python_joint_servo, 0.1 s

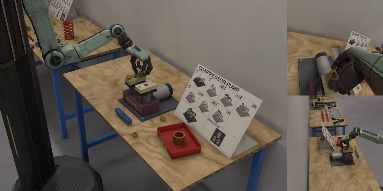R joints -41 1 110 -21 -80 34, 484 273 189, 0 -1 -100, 100 8 0, 34, tips 19 29 148, 31 83 150, 8 81 150, -13 51 72. Torso joints 829. Base. Camera 1029 -1315 1103, -27 80 -54, 95 31 -1
arm.servo_j([-0.712, 0.009, 1.915, -0.369, -1.396, 0.593])
arm.gripper.move(0.034)
arm.move_thumb(0.019, 0.029, 0.148)
arm.move_index(0.031, 0.083, 0.150)
arm.move_middle(0.008, 0.081, 0.150)
arm.move_ring(-0.013, 0.051, 0.072)
torso.move(0.829)
base.move(0.000, 0.000, 0.000)

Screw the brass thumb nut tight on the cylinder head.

arm.servo_j([-0.627, -0.015, 1.943, -0.175, -1.307, 0.272])
arm.move_thumb(0.019, 0.030, 0.149)
arm.move_middle(0.008, 0.083, 0.150)
arm.move_ring(-0.013, 0.049, 0.078)
